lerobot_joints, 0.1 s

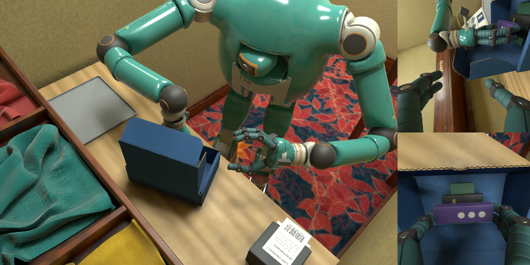R joints 81 57 -54 111 76 -94 -23, 480 -154 838, 7 2 -100, -2 100 2, 99, tips 0 -59 146, 12 57 148, -12 57 148. L joints 35 41 -19 119 103 -24 -70, 488 26 976, 42 -90 12, 32 2 -95, 78, tips 0 48 145, 12 -47 147, -12 -48 147. Torso joints 417. Base. Camera 997 107 1669, -59 -22 -77, -37 93 2
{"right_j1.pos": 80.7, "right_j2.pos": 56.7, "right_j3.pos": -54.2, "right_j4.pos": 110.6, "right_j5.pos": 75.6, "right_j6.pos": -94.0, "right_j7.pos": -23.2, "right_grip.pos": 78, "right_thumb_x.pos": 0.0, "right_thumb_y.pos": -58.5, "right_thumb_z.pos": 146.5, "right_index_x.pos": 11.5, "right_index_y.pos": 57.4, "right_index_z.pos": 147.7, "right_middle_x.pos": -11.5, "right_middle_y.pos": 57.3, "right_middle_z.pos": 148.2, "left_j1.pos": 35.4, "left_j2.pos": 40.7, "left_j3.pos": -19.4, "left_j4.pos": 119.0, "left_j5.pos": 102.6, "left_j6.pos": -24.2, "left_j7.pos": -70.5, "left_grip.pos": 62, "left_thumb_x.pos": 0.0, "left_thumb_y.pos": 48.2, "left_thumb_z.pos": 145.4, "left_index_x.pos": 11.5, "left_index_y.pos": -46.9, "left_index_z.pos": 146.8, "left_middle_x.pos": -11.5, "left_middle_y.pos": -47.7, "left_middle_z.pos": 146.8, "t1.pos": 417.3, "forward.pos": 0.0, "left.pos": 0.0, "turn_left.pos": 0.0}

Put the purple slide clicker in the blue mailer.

{"right_j1.pos": 79.2, "right_j2.pos": 56.3, "right_j3.pos": -55.1, "right_j4.pos": 110.4, "right_j5.pos": 73.8, "right_j6.pos": -92.6, "right_j7.pos": -23.4, "right_grip.pos": 67, "right_thumb_x.pos": 0.0, "right_thumb_y.pos": -30.6, "right_thumb_z.pos": 146.5, "right_index_x.pos": 11.5, "right_index_y.pos": 36.4, "right_index_z.pos": 148.4, "right_middle_x.pos": -11.5, "right_middle_y.pos": 33.2, "right_middle_z.pos": 148.6, "left_j1.pos": 35.4, "left_j2.pos": 40.7, "left_j3.pos": -19.3, "left_j4.pos": 119.0, "left_j5.pos": 102.7, "left_j6.pos": -24.2, "left_j7.pos": -70.6, "left_grip.pos": 63, "left_thumb_x.pos": 0.0, "left_thumb_y.pos": 48.5, "left_thumb_z.pos": 145.3, "left_index_x.pos": 11.5, "left_index_y.pos": -47.3, "left_index_z.pos": 146.8, "left_middle_x.pos": -11.5, "left_middle_y.pos": -47.5, "left_middle_z.pos": 146.2, "t1.pos": 417.4, "forward.pos": -0.1, "left.pos": 0.0, "turn_left.pos": 0.0}
